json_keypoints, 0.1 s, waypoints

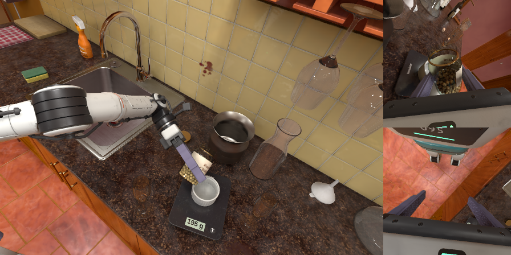R 300 54 303, 0 0 -100, 0 100 0, 128. L 629 382 120, 67 -62 -41, -8 -60 79, 70. Camera 565 48 677, 3 69 -73, 99 9 12
{"right": {"points": [300.5, 54.2, 423.5, 300.4, -19.8, 303.5, 300.5, 128.2, 303.5]}, "left": {"points": [549.1, 457.2, 168.9, 625.5, 355.3, 155.2, 632.4, 409.6, 84.0]}}

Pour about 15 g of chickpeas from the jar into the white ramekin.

{"right": {"points": [300.1, 53.9, 423.7, 300.1, -20.0, 303.6, 300.1, 128.0, 303.7]}, "left": {"points": [555.3, 412.2, 165.0, 624.3, 305.3, 157.1, 626.9, 346.9, 82.2]}}
